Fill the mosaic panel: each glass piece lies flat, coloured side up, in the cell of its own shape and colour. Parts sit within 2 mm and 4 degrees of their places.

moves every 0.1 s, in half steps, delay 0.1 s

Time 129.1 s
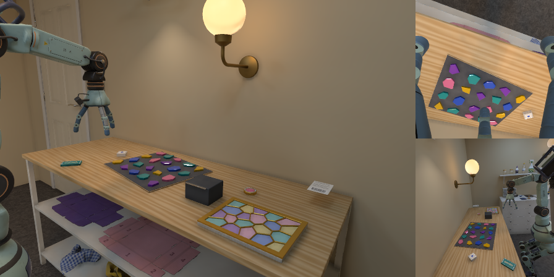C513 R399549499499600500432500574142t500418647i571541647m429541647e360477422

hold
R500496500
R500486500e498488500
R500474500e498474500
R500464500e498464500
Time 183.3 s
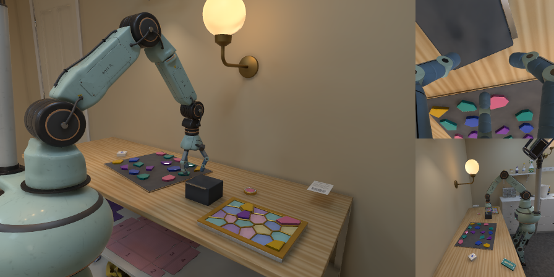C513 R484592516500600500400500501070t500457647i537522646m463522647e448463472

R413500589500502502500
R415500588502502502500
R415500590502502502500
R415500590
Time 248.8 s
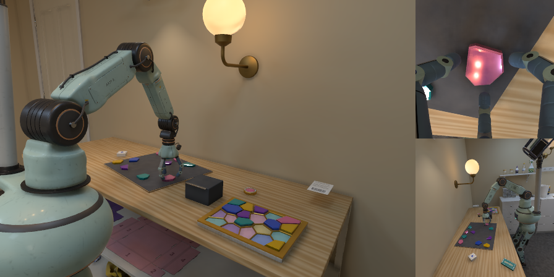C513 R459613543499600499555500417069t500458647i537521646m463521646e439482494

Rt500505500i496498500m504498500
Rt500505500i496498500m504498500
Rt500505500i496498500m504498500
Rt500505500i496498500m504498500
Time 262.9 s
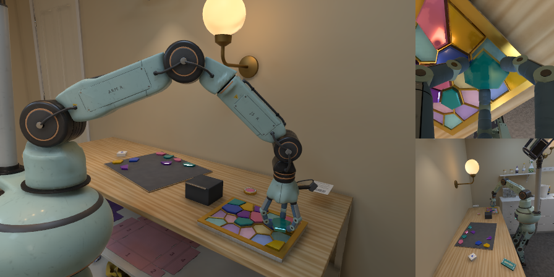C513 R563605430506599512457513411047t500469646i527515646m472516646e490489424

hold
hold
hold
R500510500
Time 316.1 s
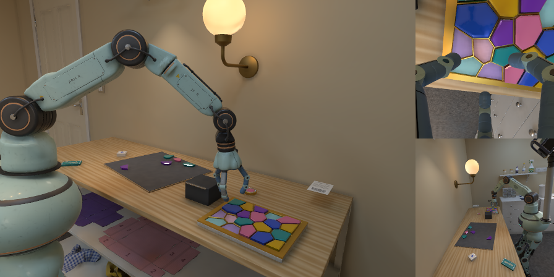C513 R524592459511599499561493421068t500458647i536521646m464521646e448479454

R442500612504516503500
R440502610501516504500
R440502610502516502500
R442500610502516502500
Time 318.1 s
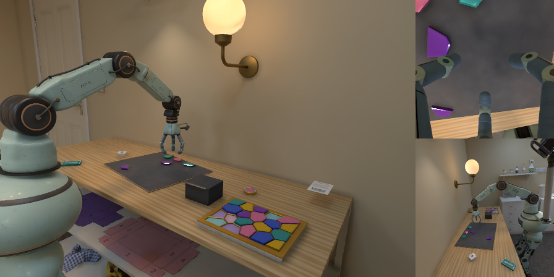C513 R456593584500600499503499400068t500458647i536521646m464521646e415491519

R451540591
R468556562502502500500
R485562532
R496550510
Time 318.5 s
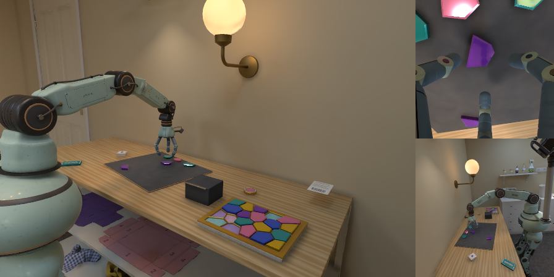C513 R449603598499600499500499400068t500458647i536521646m464521646e412505527

R500532502
R500516500
hold
hold
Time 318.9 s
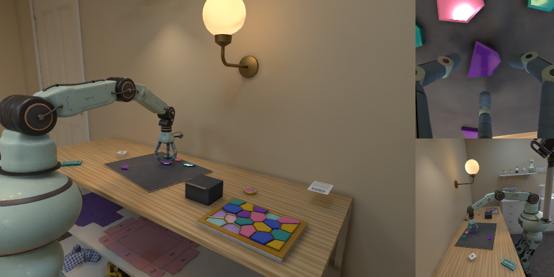C513 R448609599499600500500500400068t500458647i536521646m464521646e412512528

hold
R502512498t500505500i496497500m504497500
R504526499502500500500
R504530499t500505500i496498500
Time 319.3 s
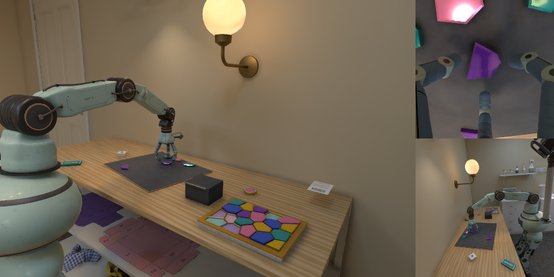C513 R449611599499600500500500400064t500460647i535520647m465520646e412512528

R500526500t500505500i496498500m504498500
R500516500t500505500i496498500m504498500
Rt500505500i496498500m504498500
R500500500t500505500i496498500m504498500
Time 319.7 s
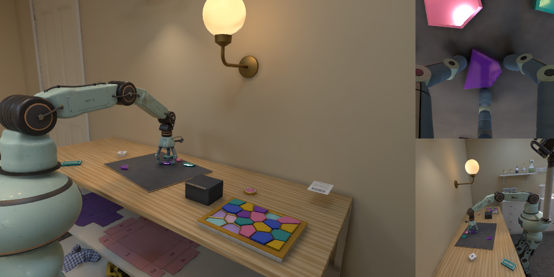C513 R449615599499600500500500400053t500466647i530518646m470518646e413516528

Rt500505500i496498500m504498500
Rt500505500i496498500m504498500
Rt500505500i496498500m504497500
Rt500501500i500499500m500499500
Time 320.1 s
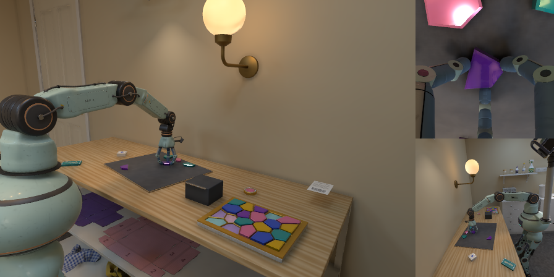C513 R449615599499600501500501400044t500471647i526516647m473516647e413515528

Rt500504498i496497498m505497498
Rt500507497i491494496m509494496
Rt500510497i488493496m512493496
Rt500509497i489494496
hold
R500496500
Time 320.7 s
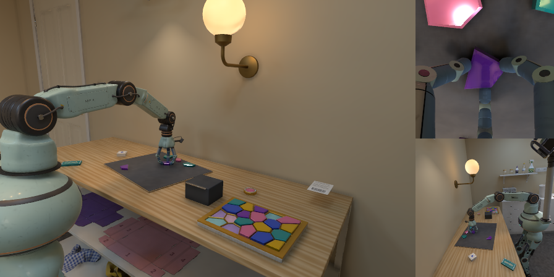C513 R449615599499600501500501400042t500472646i525515646m474515646e413516528

R500478500
R500454498
R503424492500496500500
R509406481498490500500
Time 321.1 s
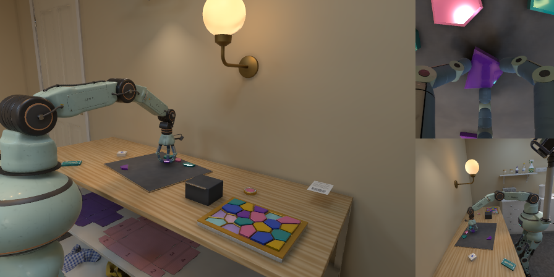C513 R449610599499600501500501400042t500472646i525515646m474515646e412511528

R525418447498476498500
R542446412498462498500
R554472391498454498500
R557492385496450499500
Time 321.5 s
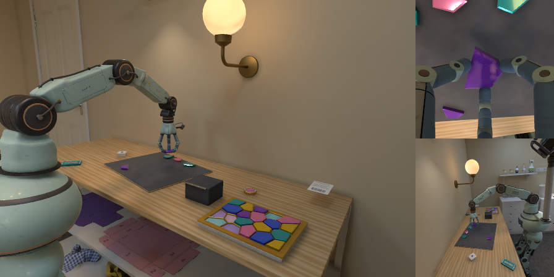C513 R456593584501600500522500402042t500472646i525515646m474515646e415487517

R557500385496448499500
R557500385496448497500
R557500384496448497500
R555500385496448497500
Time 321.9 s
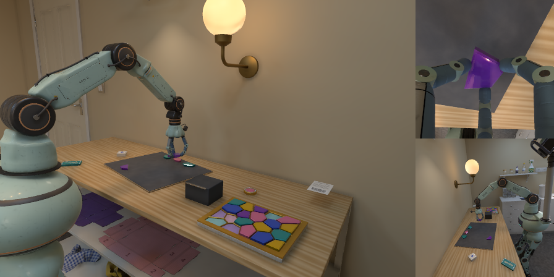C513 R469592559503600499558498419042t500472646i525515646m474515646e421477505

R557500385496448497500
R557500385494448499500
R557500385494448499500
R555500385494448497500
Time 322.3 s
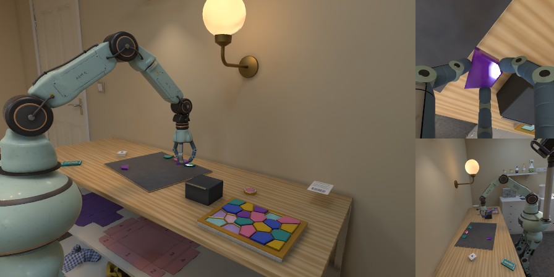C513 R480592536504600499582496443042t500472646i525515646m474515646e426472495

R555498385494448497500i490493497m511494496
R557498384494448499500
R559500384494446499500
R557500385494448499500
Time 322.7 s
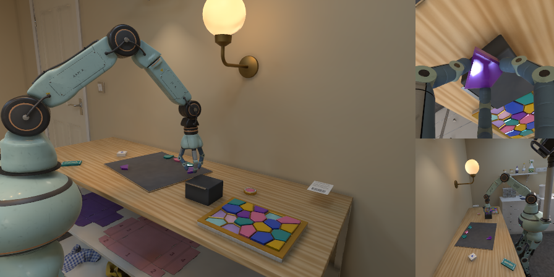C513 R492592511507600498598493480042t500472646i526515646m474515646e432470483

R555500385492448497500
R555500385492448497500
R557500384492448499500
R557500384492448499500
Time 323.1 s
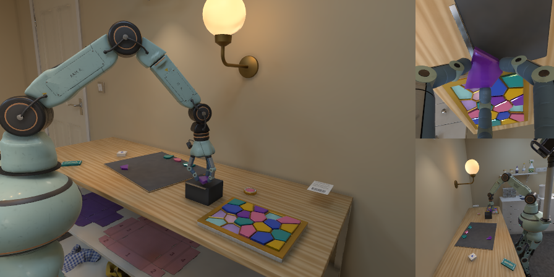C513 R505592485509600497598492519042t500472646i526515647m475516646e438470470

R557500385492450499500
R557502385492452499500
R554512389494464499500
R551526399496478499500
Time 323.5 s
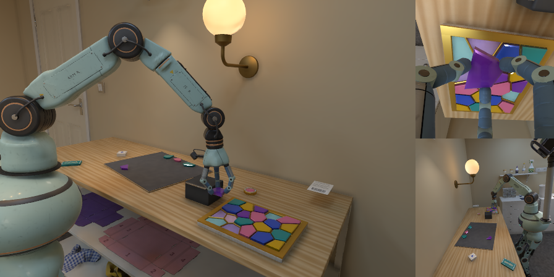C513 R518593459511599496583493555042t500472646i526515647m475516646e444474457

R539544423498488498500
R524554453
R511548480
R503532494
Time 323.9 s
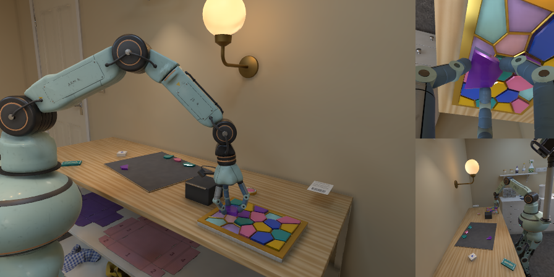C513 R526603442512599496577493564042t500472646i526515647m475516646e452486448

R500516500
hold
hold
hold
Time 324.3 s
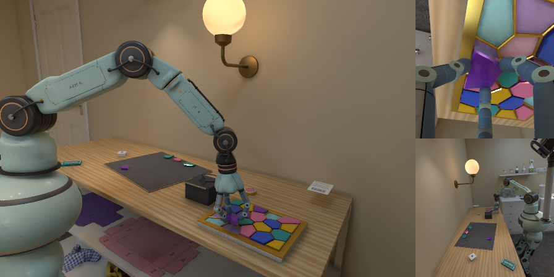C513 R526606441512599496577493564042t500472646i526515647m475516646e453487448

R500510500494502499500
R502520498490502498500
R502522500i489494496m510493496
R502520502
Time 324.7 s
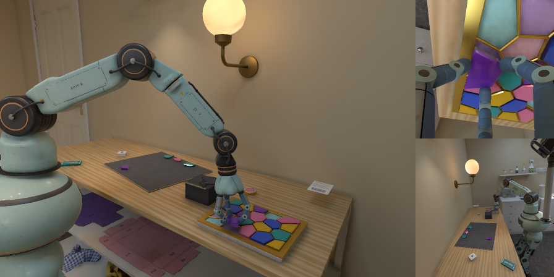C513 R527609441513599492577495563042t500472646i526515647m475516646e453488449

R500512500
hold
hold
hold
R500502500t500504499i495497498m505497498
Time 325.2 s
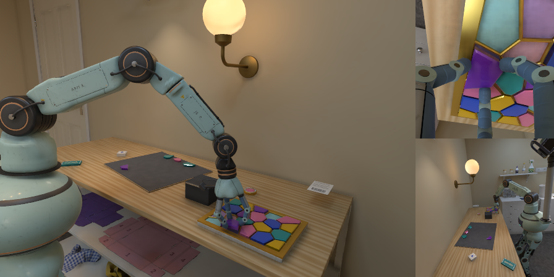C513 R527611441513599491577495563042t500472646i525515647m474515646e454490449

R500504502t500501500i499500500m501500500
R500504502t500498500i502501500m498501500
Rt500496500i504502500m497502500
R500494500t500488500i509505500m491505500
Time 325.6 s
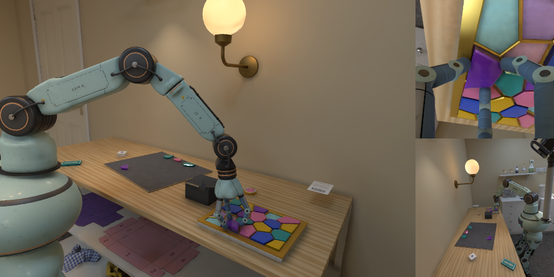C513 R527612441513599491577495563046t500471647i527516647m473516647e454491449

R500484500t500477500i519510500m481511500
R498464500t500469500i527515500m473515500
R497446504t500469500i528516500m472516500
R490428525500504500500
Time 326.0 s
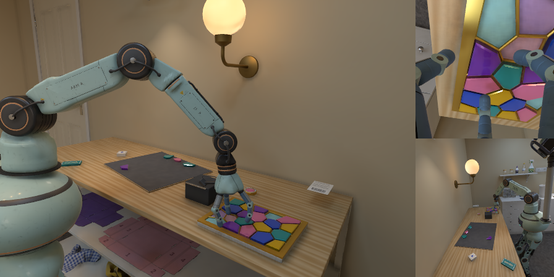C513 R527606441513599492577495563094t500444647i547527648m452528647e453488449

R482424552502510500500t500489499
R473446583504516501500
R463478605504518503500
R459496615504520503500
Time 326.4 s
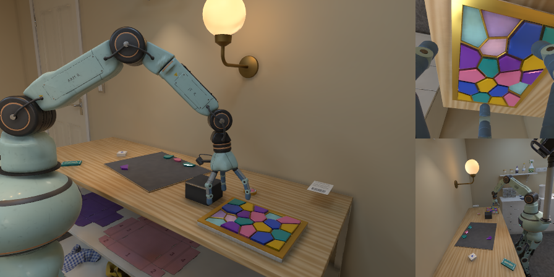C513 R522593455512599492583494556127t500429647i562536647m438536647e447477455

R459500617504522501500
R459500617504522501500
R459500619506520501500
R459500617506520501500
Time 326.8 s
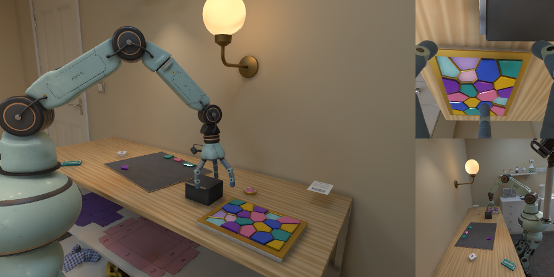C513 R512593481511599493591493542127t500428646i562536647m438536647e442474468

R459500617506522503500
R459500615506522503500
R459500617506522503500
R459500617506520503500
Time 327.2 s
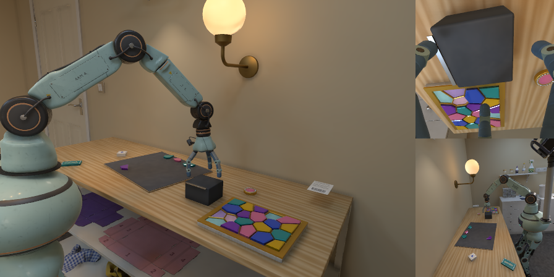C513 R503593507508600494596494526127t500428646i562536647m438536647e437474481

R459502619506520501500
R459500617506522501500
R459500615506522503500
R459500615506520503500
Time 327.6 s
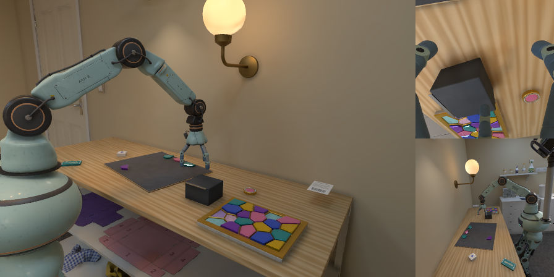C513 R494593534506600497599494509127t500428646i562536647m438536647e433478493

R459500617506520503500
R459500617506520503500
R459502617506522503500
R459504619506522503500
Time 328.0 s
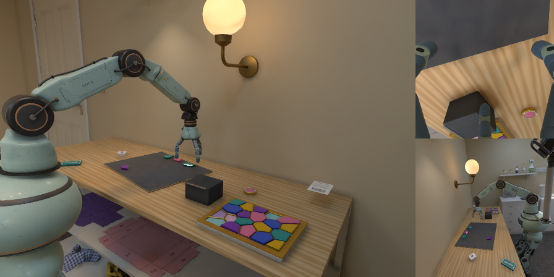C513 R485593560503600499600496493127t500428646i562536647m438536647e429486505

R461510615506518503500
R465528606504514503500
R467548592504510503500
R478562559
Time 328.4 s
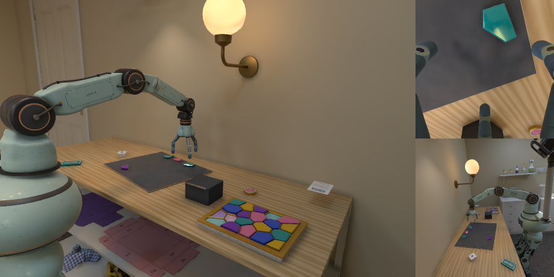C513 R476597584501600501598499480127t500428646i562536647m438536647e425503517

R494564525
R501552506
R502534502
R500516500
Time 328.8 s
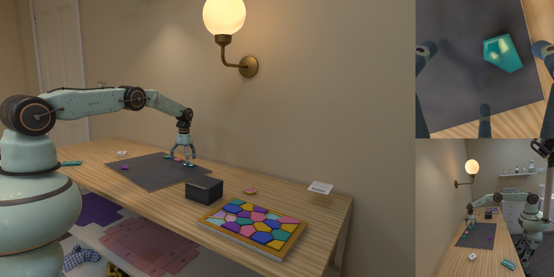C513 R474610589501600502598500479127t500428646i562536647m438536647e424521522

hold
hold
R504508501t500507500i496498499m504497499
R504516501t500513500i491495499m510494499
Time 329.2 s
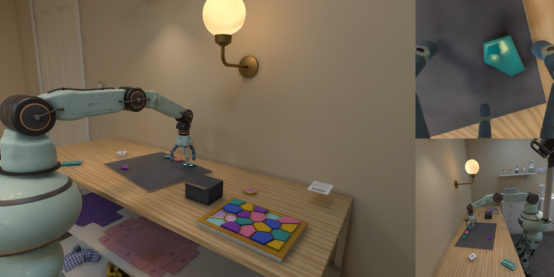C513 R474611590501600502598500479127t500428646i562536647m438536647e424521522

R502520500i491494500m510494500
R500518498t500508500i490494500m511494500
R493510491t500504500i489494500m511494500
R485504481t500503500i489494500m511494500
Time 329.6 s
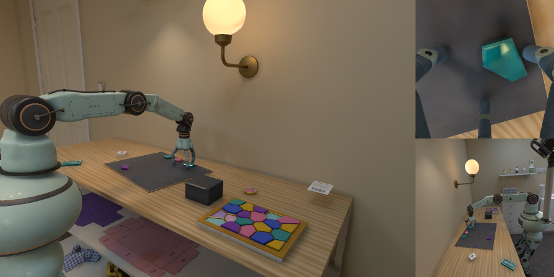C513 R474615589501600502598500479101t500441646i551529647m450529646e425524522

R479500478t500505500i501501500m505497500
R477500476t500507500i504502500m504497500
R477500476t500508500
R481496479500500500500t500497500i496498500
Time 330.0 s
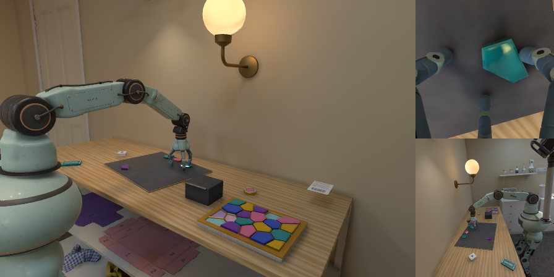C513 R469615584501600502598499479089t500449646i550529646m458524646e423510521

R491484493t500498500i490494500m506497500
R503472509500506500500t500503500i485491499m510495499
R509474520498528502500t500507500i487492499m510494499
R512482526497550504500t500504500i499499500m497502500
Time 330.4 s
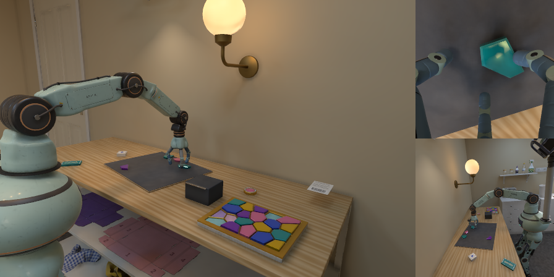C513 R469611584501600502597499474076t500449647i539523646m464521646e423507520

R512490526498552502500t500503500
R511494522500540502500
R506496511500520500500
R502500502500506500500
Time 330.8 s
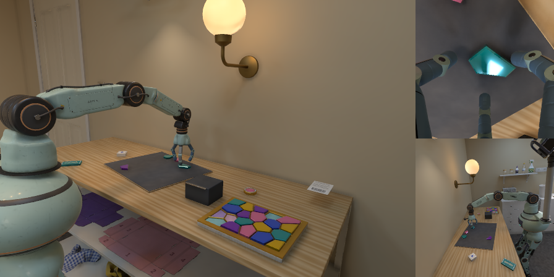C513 R471609589500600501583501444077t500453647i540523646m460523646e423516522

hold
R500500500
hold
R500502500t500505500i496498500m504497500
R502510502500496500500
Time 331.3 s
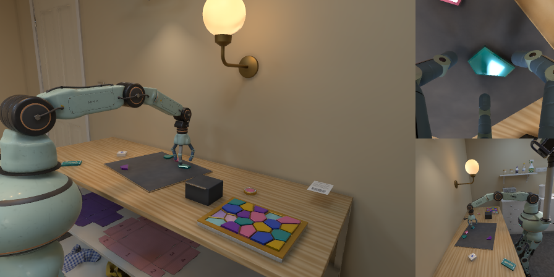C513 R471608589500600501582501443077t500453647i540523646m460523646e423517522

R504518503500494500500t500505500i496498500
R504522503500496500500t500505500i496498500m504498500
R502524502498496500500t500505500i496498500m504498500
R500522502t500505500i496498500m504498500
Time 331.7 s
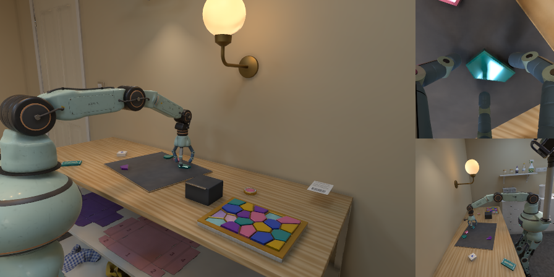C513 R472612589500600500584500446066t500460647i536521646m464520646e424523522

R500518500500500500500t500505500i496498500m504498500
R500508500t500505500i496498500m504498500
R500504500t500505500i496498500m504498500
Rt500505500i496498500m504498500
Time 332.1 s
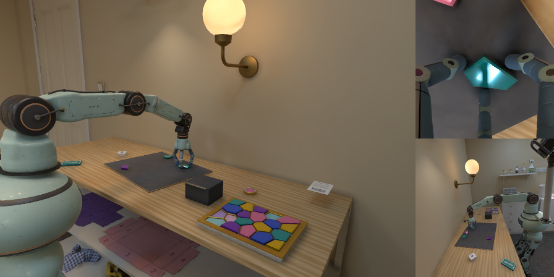C513 R472615589500600500584500446055t500466647i532518646m469518646e424525522

Rt500505500i496498500m504498500
Rt500505500i496498500m504498500
Rt500505500i496497500m504498500
Rt500505500i496497500m504498500
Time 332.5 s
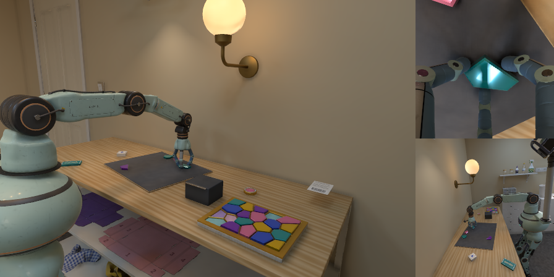C513 R472616589500600500584500446046t500471647i528516646m472516646e424525522

Rt500499500i496497500m499500500
Rt500503499i496498499m504497499
R500500500t500507497i493496497m508494497
Rt500510496i491495496m512493496
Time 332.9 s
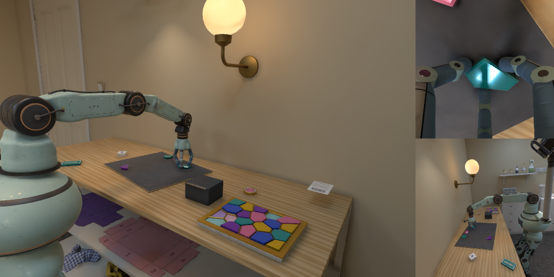C513 R472616589500600500584500446043t500472647i525514647m473516647e424525522

Rt500510496i490495496
Rt500509497m512493496
hold
hold
R500478500
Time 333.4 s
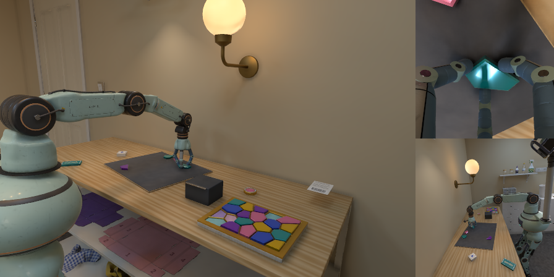C513 R472616589500600500584500446041t500474646i525514646m474516647e424525522

R500452498500498500500
R501420492500490500500
R505402481500480500500
R516416448498458500500
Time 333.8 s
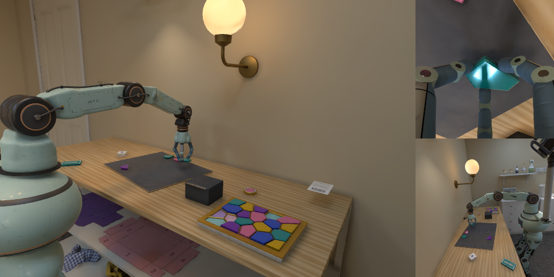C513 R472603588500600500587500451041t500474646i525514646m474516647e423516522

R528444413496438497500
R533472394496428497500
R534490390496426499500
R534500388494422499500
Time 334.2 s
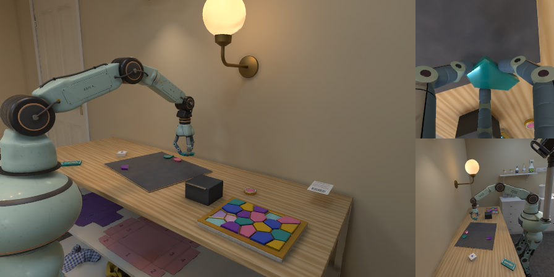C513 R478593569502600499600498496040t500474646i525514646m474516647e425493513

R536500388494422499500
R534500390494424499500
R534500390494424499500t500508497i490496496m512492495
R533500392492424499500
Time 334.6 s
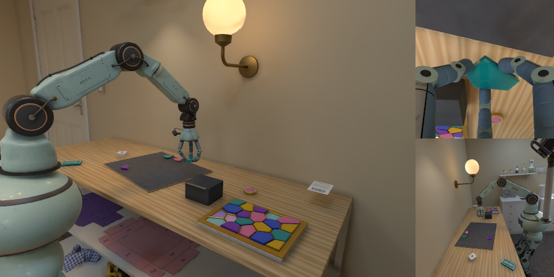C513 R487593542504600498581498558040t500474646i525514646m474516647e429479498

R533500392492424499500
R534500390492424501500
R536498390492424501500
R536498390492424501500
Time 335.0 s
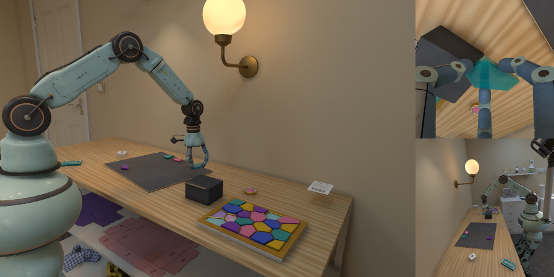C513 R493593520506600496543501590040t500474646i524514646m474515646e432474490

R534498390492422501500
R534500390490424500500
R534500390490424500500
R534500390490424500500
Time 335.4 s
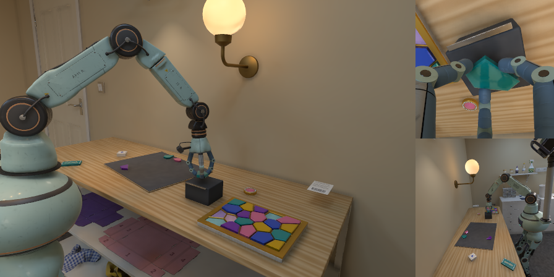C513 R502593493509599495479507597040t500474646i524514646m474515646e436470475

R533500392490424500500
R534500390488424502500
R534502388488426502500
R536512388489438502500
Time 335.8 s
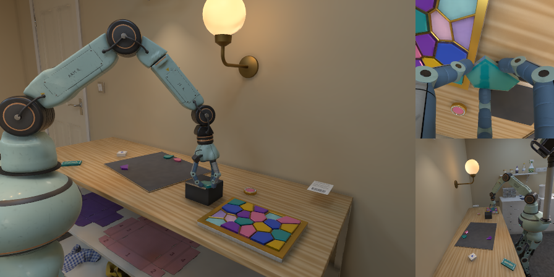C513 R509593471511599493435512575040t500474646i524514646m474515646e439470466

R536524390492452501500i490497497
R528542415496472501500
R516552448498490500500
R508546477
